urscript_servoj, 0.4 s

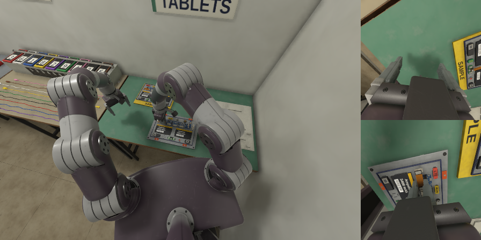R joints -27 33 25 88 0 34 -36, 435 6 38, 0 0 -100, 90 -44 0, 15. L joints 6 39 19 71 0 50 23, 546 243 87, 1 0 -100, 50 -87 1, 94. Torso joints 678. Base. Camera 10 -13 719, 51 -11 -85, -21 -98 0
servoj([-0.4794, 0.5792, 0.4407, 1.5288, 0.0007, 0.5917, -0.6367]) # right
rq_move(214) # right
servoj([0.1125, 0.6882, 0.3338, 1.2391, 0.0064, 0.8704, 0.4031]) # left
rq_move(0) # left
set_torso([0.678])
set_base([0.000, 0.000, 0.0000])

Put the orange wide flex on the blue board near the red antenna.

servoj([-0.4755, 0.5888, 0.4441, 1.5246, 0.0005, 0.5845, -0.6489]) # right
rq_move(232) # right
set_base([0.000, 0.000, 0.0003])
